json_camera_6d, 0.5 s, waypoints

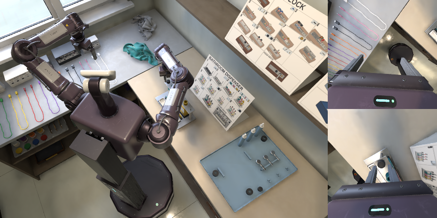R 32 -194 1565, 7 52 85, 99 -14 0, 31. L -462 -327 1413, 6 52 85, 89 35 -28, 110. Base. Camera 2190, -6 -51 -86
{"right": {"position": [0.032, -0.194, 1.565], "rotation": [-0.120, -0.846, 0.520, 0.990, -0.138, 0.004], "gripper": 0.031}, "left": {"position": [-0.462, -0.327, 1.413], "rotation": [0.444, -0.780, 0.441, 0.894, 0.351, -0.279], "gripper": 0.110}, "base": [0.000, 0.000, 0.000]}

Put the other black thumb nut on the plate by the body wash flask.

{"right": {"position": [0.147, -0.074, 1.463], "rotation": [-0.306, -0.804, 0.510, 0.950, -0.295, 0.105], "gripper": 0.038}, "left": {"position": [-0.461, -0.327, 1.412], "rotation": [0.444, -0.780, 0.440, 0.894, 0.351, -0.279], "gripper": 0.110}, "base": [0.000, 0.000, 0.000]}
